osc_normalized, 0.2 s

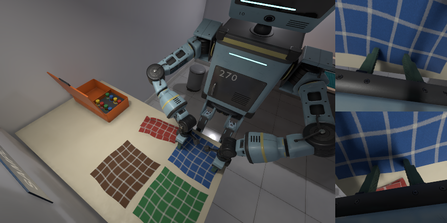R 384 -117 13, 0 -1 -100, 100 -4 0, 53. L 397 107 14, 0 0 -100, -100 5 0, 52. Base. Camera 855 31 831, -58 -33 -74, -54 84 6

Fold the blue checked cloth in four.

[0.000, 0.000, 0.000, 0.000, 0.000, 0.000, 0.05, 0.001, 0.000, -0.009, 0.000, 0.000, 0.000, 0.05, 0.000, 0.000, 0.000]
